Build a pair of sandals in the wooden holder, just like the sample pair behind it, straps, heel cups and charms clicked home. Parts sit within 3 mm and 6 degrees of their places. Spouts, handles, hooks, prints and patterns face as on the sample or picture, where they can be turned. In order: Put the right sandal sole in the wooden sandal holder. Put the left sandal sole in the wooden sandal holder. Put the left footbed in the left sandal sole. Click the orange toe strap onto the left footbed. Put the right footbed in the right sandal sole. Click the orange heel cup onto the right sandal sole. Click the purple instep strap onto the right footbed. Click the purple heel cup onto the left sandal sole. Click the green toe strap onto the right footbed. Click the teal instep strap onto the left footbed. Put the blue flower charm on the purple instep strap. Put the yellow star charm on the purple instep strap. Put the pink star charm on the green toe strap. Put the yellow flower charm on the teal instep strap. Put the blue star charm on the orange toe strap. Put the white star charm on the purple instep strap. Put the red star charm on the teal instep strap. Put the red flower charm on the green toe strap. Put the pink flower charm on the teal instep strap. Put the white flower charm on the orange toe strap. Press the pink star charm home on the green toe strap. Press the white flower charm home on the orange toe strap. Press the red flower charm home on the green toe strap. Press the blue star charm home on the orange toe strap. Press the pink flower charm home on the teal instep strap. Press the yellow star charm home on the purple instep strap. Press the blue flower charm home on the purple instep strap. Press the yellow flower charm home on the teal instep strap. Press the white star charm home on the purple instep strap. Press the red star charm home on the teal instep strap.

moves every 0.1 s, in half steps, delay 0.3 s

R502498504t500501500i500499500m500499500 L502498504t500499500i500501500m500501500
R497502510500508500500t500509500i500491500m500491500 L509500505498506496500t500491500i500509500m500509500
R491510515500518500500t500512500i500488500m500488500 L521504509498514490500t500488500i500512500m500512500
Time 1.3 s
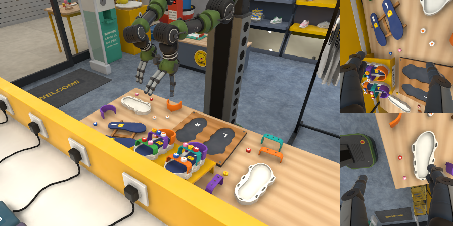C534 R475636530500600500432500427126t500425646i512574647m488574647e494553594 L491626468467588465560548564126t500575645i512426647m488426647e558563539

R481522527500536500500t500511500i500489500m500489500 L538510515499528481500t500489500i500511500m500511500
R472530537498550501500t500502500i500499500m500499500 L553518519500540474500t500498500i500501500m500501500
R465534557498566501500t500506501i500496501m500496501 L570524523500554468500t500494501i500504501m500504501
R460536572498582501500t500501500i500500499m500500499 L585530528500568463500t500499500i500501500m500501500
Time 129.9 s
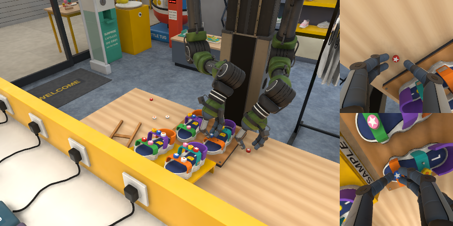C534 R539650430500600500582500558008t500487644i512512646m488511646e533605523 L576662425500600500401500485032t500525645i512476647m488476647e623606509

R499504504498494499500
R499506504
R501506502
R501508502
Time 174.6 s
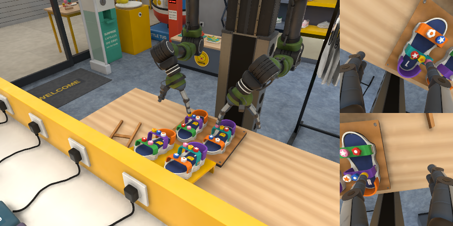C534 R505645475494600504420493560126t500425645i512574646m488574647e529609559 L566645439507600498403507522126t500576645i512426646m488426646e628606504

R501548502 L502546499
R502546499 L502544499t500498501
R502540499 L499538498t500497502
R504524499t500502501 L499522498t500496503
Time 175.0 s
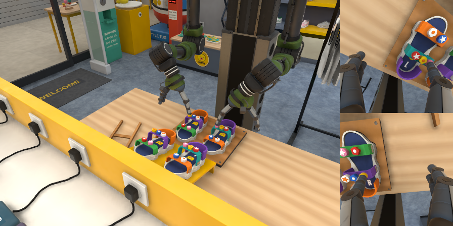C534 R505647475499600498420500560126t500424645i512574646m488574647e530609560 L566648439500600498403500522126t500577644i512426646m488426646e628605507

R504506499 L501504496t500494503
R504490499t500503501 L501488496t500493504
R504476499t500503501 L499476498t500494503
R509468502 L496468507498500486500t500496502
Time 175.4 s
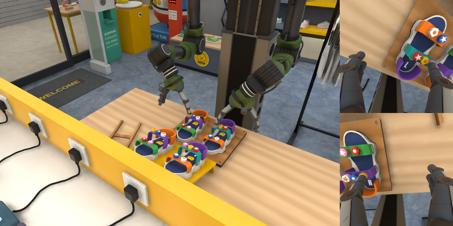C534 R505647475500600498420501561126t500424645i512574646m488574647e531609560 L566647439499600499403499522126t500578644i512426646m488426646e628606507

R516466504t500501501 L494468514
R523478506t500499500 L491478521t500501499
R524492506 L489492522t500503498
R518502503 L492500517
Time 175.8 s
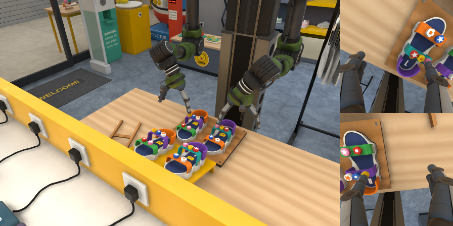C534 R506643475495600504420494560126t500426646i512574646m488574647e529609559 L565643439506600499403506522126t500572647i512426646m488426646e628607504

Lt500502499
hold
R501500502
hold
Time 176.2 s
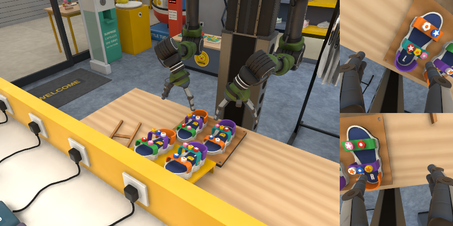C534 R509642475494600504420493560126t500425646i512574646m488574647e530609560 L564642443507600498403507522126t500575645i512426646m488426646e630606504

hold
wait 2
R502502501 L502502499
hold
hold
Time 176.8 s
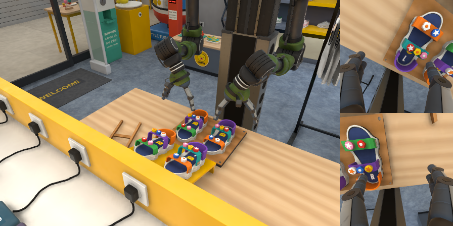C534 R509642475495600504420493560126t500425646i512574646m488574647e530609560 L564642442507600498403507522126t500575645i512426646m488426646e630606504

hold
R501498496 L511498488500504500500
R501498489 L520498476500508500500
R499504482 L530504460500510500500
R498516480 L532514458500512500500
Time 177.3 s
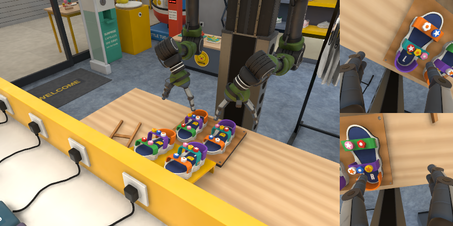C534 R509642475495600504420493560126t500425646i512574646m488574647e529609560 L564642442507600498403507523126t500575645i512426646m488426646e629606504

R500528485 L524522468
R501534496 L513524486
R501536502
R501540504 L501508504500498500500
